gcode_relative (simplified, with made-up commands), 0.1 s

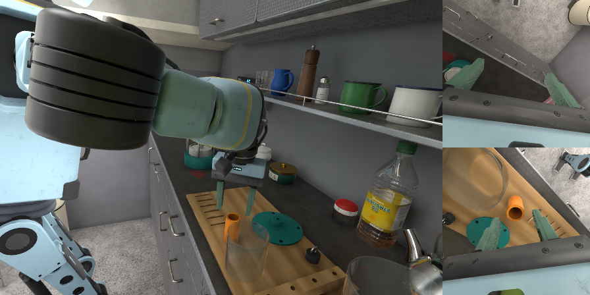R 302 -496 103, 0 1 -100, -58 82 1, 57. L 309 179 288, 0 0 -100, 0 100 0, 110. Base. Camera -45 -810 402, 64 70 -32, 75 -66 8

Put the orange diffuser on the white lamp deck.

T1 G91 G1 X0.0 Y0.0 Z-1.1
